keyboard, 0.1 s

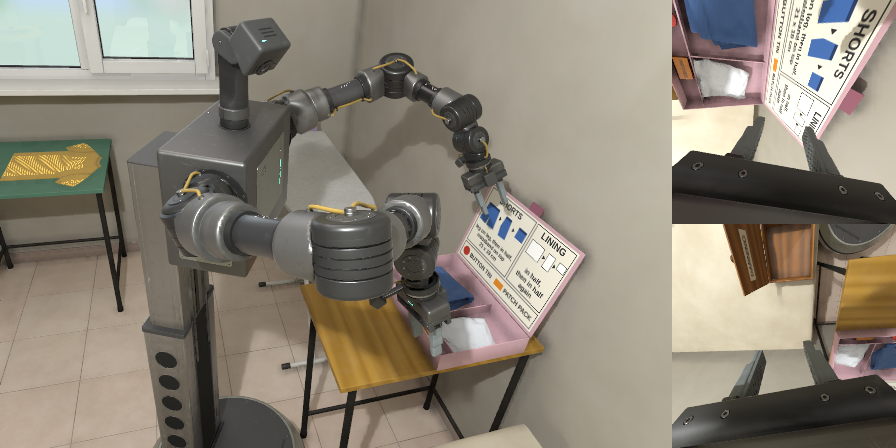R 240 679 689, 26 97 -2, -42 13 90, 53. L 513 647 1208, 51 85 -14, 85 -46 27, 53. Base. Camera 1049, 5 53 85, 100 -9 0

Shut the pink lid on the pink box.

L> d17 r1 w7 x3
